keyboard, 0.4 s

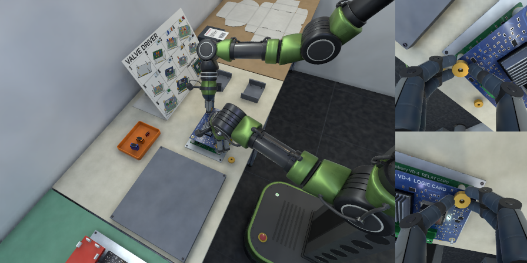R 14 718 633, 1 100 0, 7 0 100, 15, tips 0 -17 145, 12 14 146, -12 16 146. L 43 719 454, 0 100 -1, -28 1 96, 17, tips 0 18 146, 12 -15 146, -12 -16 146. Base. Camera 766, -4 81 58, 100 5 0

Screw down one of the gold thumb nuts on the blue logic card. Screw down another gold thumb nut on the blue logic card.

R> w1 e42 x15 thumb 0 2 -1 index 0 -2 0 middle 0 -1 0 L> d1 e47 x17 thumb 0 -8 -4 index 0 6 -3 middle 0 6 -3
